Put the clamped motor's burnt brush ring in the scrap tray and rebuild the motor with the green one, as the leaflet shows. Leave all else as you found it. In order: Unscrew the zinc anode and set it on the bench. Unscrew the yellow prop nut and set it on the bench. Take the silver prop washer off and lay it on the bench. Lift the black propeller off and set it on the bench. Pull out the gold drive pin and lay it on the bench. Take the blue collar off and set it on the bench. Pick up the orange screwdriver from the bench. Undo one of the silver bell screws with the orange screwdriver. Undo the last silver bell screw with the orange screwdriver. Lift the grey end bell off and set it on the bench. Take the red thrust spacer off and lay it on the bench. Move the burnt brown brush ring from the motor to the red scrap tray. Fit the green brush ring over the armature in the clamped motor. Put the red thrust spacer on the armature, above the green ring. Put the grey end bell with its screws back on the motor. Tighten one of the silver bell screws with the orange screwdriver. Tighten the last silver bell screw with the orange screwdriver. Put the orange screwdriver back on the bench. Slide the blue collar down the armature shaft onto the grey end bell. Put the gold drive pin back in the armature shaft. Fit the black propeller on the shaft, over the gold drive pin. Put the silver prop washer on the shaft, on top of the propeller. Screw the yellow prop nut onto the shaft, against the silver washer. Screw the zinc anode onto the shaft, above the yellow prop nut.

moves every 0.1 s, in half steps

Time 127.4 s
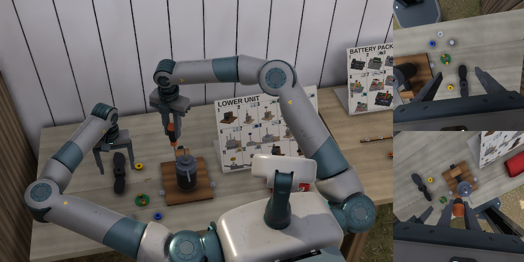C544 R470780538500600501589500455029e552703516 L418815529500600500402500482099e385756451

R504504500497354499500
R502504499497354499500
R506504498498354501500e505542537
R506504498498354501500
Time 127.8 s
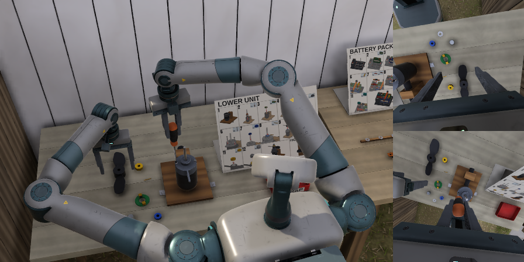C544 R470780538501600501594499535029e554710522 L418815530500600500402500482099e385756451

R506504498498354501500
R504504500498354501500
R503504501497354499500
R503504501497354499500
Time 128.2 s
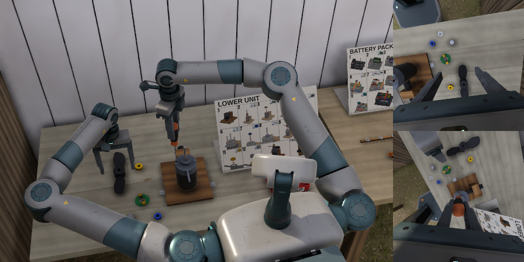C544 R470780538500600501527499596029e555716527 L418815530500600500402500482099e385756451

R500504500497354499500e494540520
R503504498498354501500
R503504498498354501500
R503504498498354501500
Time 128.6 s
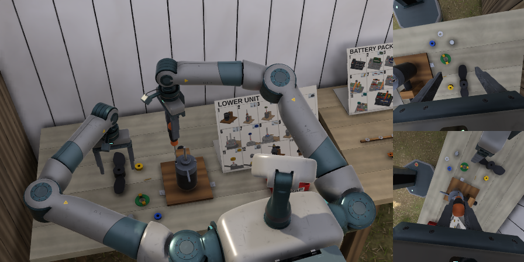C544 R470780539500600501447499585029e555721530 L418815530500600500402500482099e385756451

R500504500497354499500
R500504500497354499500
R499504498497354499500
R502504496498354501500
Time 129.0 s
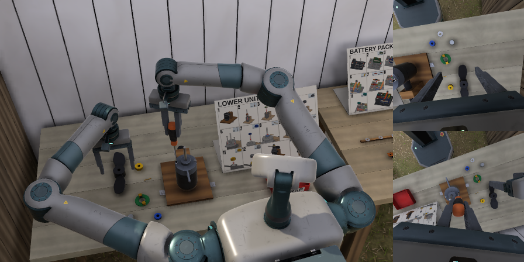C544 R470780539501600501402501517029e554726533 L418815530500600500402500482099e385756451

R502504496498354501500e495530510
R502502496498364501500
R501496497497416499500
R502488496498480501500
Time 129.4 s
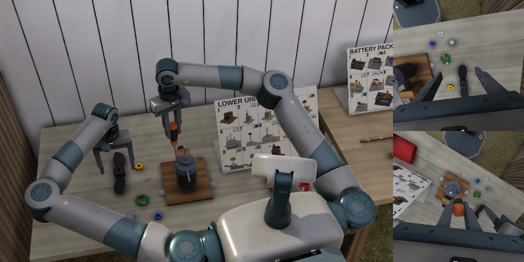C544 R470780539500600501414501450029e553729534 L418815530500600500402500482099e385756451

R502486496498554501500
R505488497499602503500
R507494500498632501500
R503496498500640500500
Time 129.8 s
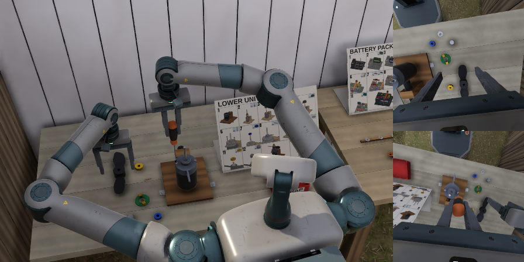C544 R470779539500600500401500486029e554727533 L418815529500600500402500482099e385756451

R502496499500644500500e498474485
R503498498500644500500
R505498497501644502500
R507498496501644502500
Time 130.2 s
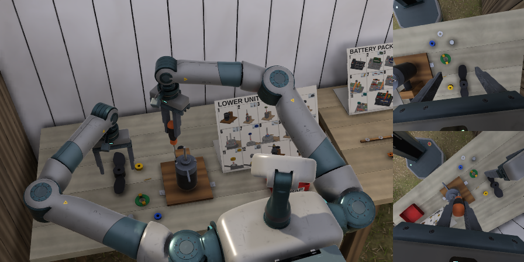C544 R470779539500600500423500564029e554722531 L417815530500600500402500482099e385756451

R505496497501644502500
R502496499500644500500e494472480
R502496499500644500500
R501498497500644500500
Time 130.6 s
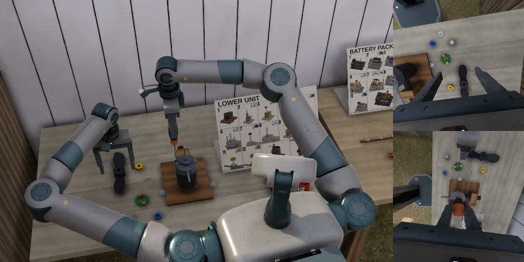C544 R470779539500600500496500600029e555717528 L418815530500600500402500482099e385756451

R504498495501644502500
R505498497501644502500e497470476
R505496497501644502500
R502496499500646500500
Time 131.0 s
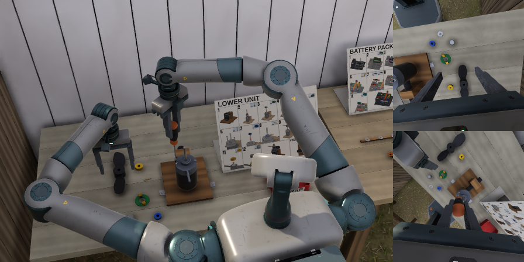C544 R470779538500600500571500570029e555712524 L418815530500600500402500482099e385756451

R501496497500646500500
R502496499500644500500e483470466
R503498498501644502500
R503496501500644500500
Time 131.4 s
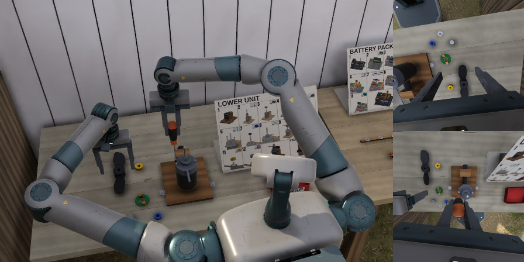C544 R470779538500600500600500494029e553706519 L417815530500600500402500482099e385756451

R503496498500644500500
R502496499500636500500
R501498497502598499500
hold
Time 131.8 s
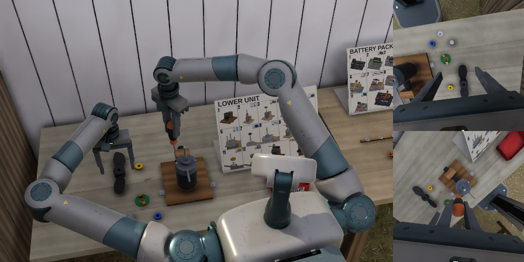C544 R470779538500600500572500431029e551701513 L418815530500600500402500482099e385756451

R503498498500518500500
R504498500
hold
hold
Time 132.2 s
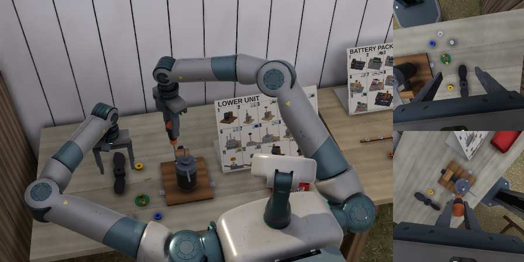C544 R470779539500600500561500421029e551701512 L418815530500600500402500482099e385756451

hold
R503506498500508500500
R503512498500516500500
R503512498
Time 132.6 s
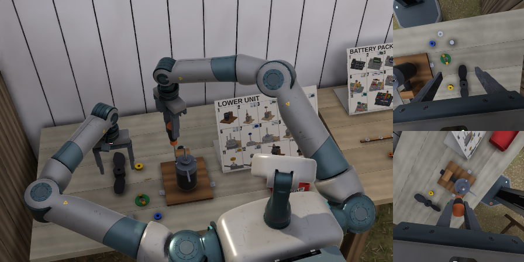C544 R470780539500600500558500419029e551701512 L418815530500600500402500482099e385756451

R503506498
hold
hold
R503504498498454501500
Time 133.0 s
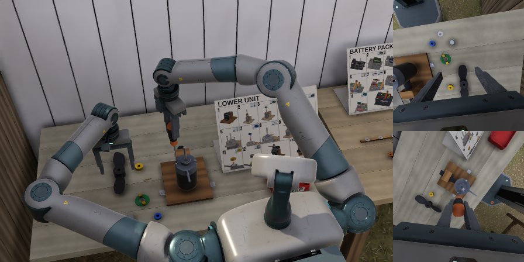C544 R470780539500600500556500417029e550701512 L418815530500600500402500482099e385756451

R505504497498408501500
R505504497498370501500
R506504498498358501500
R506504498498356501500
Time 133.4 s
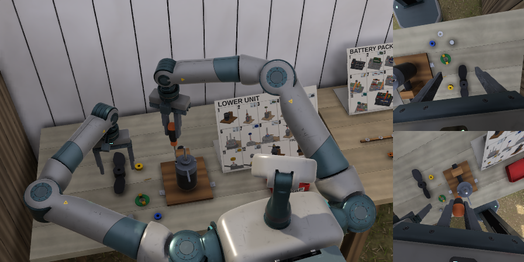C544 R470780538500600501596500473029e553704517 L418815530500600500402500482099e385756451

R506504498498354501500
R506504498498354501500
R505504497500354500500
R502504499499354498500
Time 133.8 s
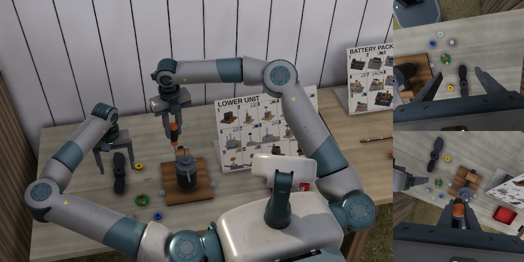C544 R470780538500600501585499553029e555710524 L418815530500600500402500482099e385756451

R503504501497354499500
R503504501497354499500
R504504500498354501500e500540526
R504504500498354501500
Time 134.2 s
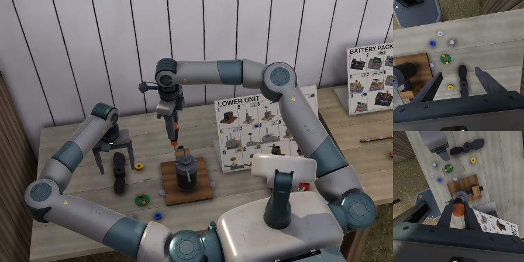C544 R470780539500600501518499598029e555717528 L418815530500600500402500482099e385756451

R504504500498354501500
R501504502497354499500
R501504502497354499500
R500504500497354499500
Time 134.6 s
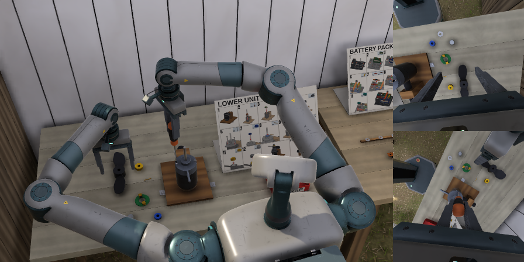C544 R470780539501600500439500579029e555722531 L418815530500600500402500482099e385756451

R502504499498354501500e497532514
R502504499498354501500
R502504499498354501500
R502504499498354501500
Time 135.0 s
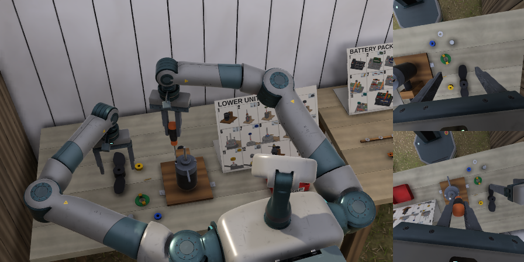C544 R470780539500600501400500508029e554726533 L418815530500600500402500482099e385756451

R503504498498364501500
R502496499498416501500
R501488494500482500500
R501486494500554500500
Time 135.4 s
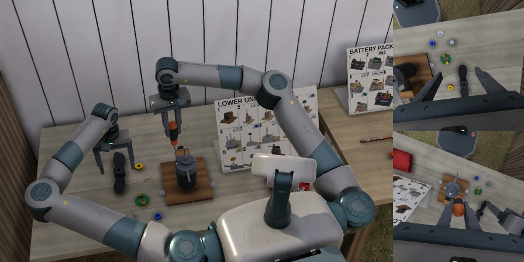C544 R470779539500600500406500467029e553730534 L418815530500600500402500482099e385756451

R503488493501602502500
R505494497501630502500
R509496499499640503500e502476492
R506496501498644501500e501474487
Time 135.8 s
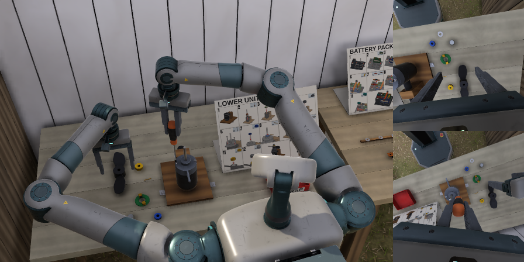C544 R470779539500600500407500538029e554726532 L418815530500600500402500482099e385756451

R504498500498644501500
R501496497500644500500
R502498496500644500500
R505496497501644502500
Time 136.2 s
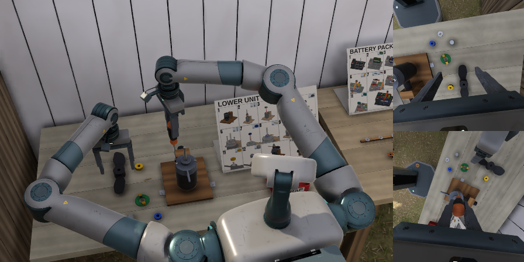C544 R470778539500600500466500594029e554721530 L417815530500600500402500482099e385756451

R507498496501644502500
R505498497501644502500e496468479
R502498496500646500500
R501496497500646500500
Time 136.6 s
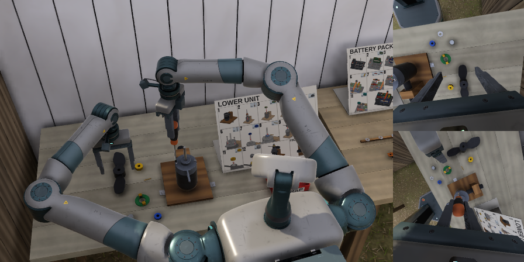C544 R470779538500600500537500593029e555715527 L418815530500600500402500482099e385756451

R501496497500644500500
R502496499500644500500
R503498501500644500500e488468470
R505496497501644502500
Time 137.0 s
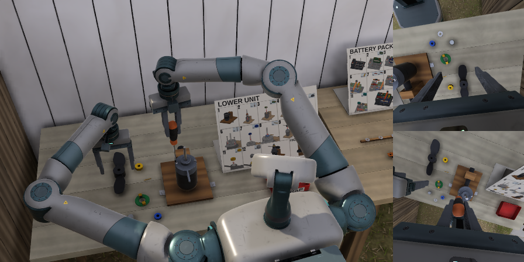C544 R470779538500600500594500534029e554710523 L418815530500600500402500482099e385756451

R501496497502644499500
R503496498500644500500
R502498499500644500500
R501498502500644500500
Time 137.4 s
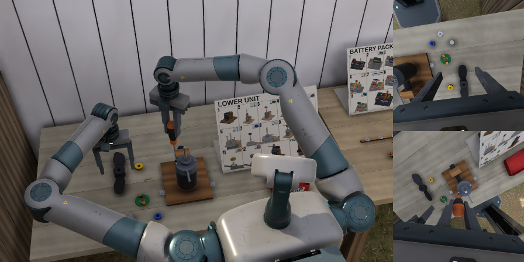C544 R470779538500600500583500444029e553704517 L417815530500600500402500482099e385756451

R503498501500638500500
R502496499500598500500
R505496497501554502500
hold
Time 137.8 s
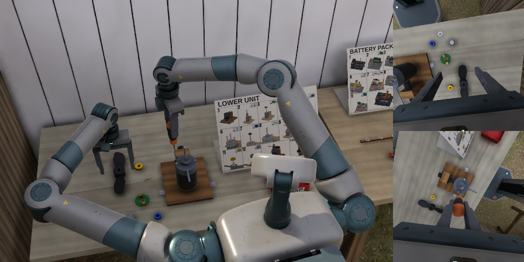C544 R470778538500600500543500410029e551700512 L417815529500600500402500482099e385756451

R504498500500504500500
hold
R502498499
hold
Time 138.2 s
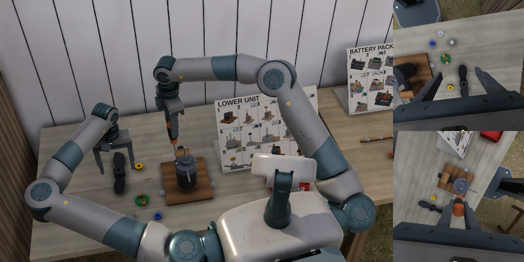C544 R470779539500600500542500409029e551700512 L418815530500600500402500482099e385756451

R502502496500504500500
R503508498500512500500
R503512498500516500500
hold
